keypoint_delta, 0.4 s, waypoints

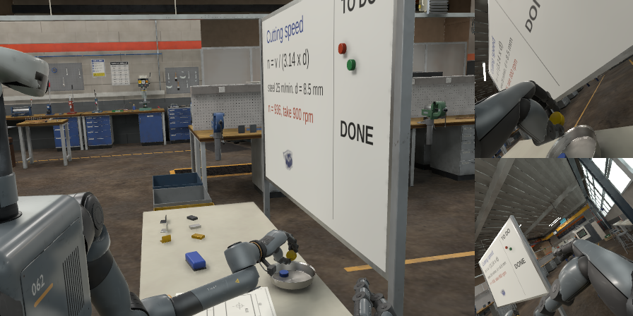R 100 294 483, -4 12 99, 91 -42 9, 96, tips 17 -13 122, 29 106 123, 6 107 125, -18 107 121. L 147 543 1250, 51 69 52, -47 72 -51, 23, tips 16 -24 123, 25 -63 125, 6 -64 124, -14 -43 56. Camera 1523, -1 18 98, 100 4 0

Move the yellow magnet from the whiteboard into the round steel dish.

R500500500 L552514557448534450442574443t504472491i499518494m500512495r500500500
